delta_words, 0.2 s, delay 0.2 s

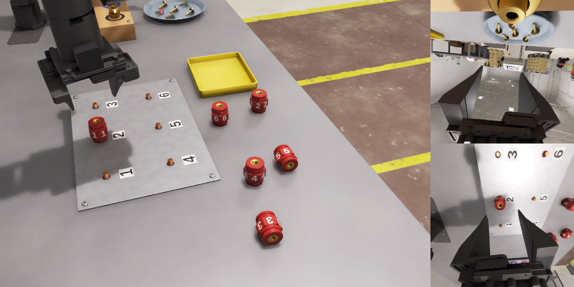R -192 350 555, 6 100 0, 89 -5 46, 61. L -162 328 1043, 89 46 4, -1 -7 100, 75. Camera 435, -1 63 78, 100 2 0

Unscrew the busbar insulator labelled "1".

R down 4 cw 1 close 6
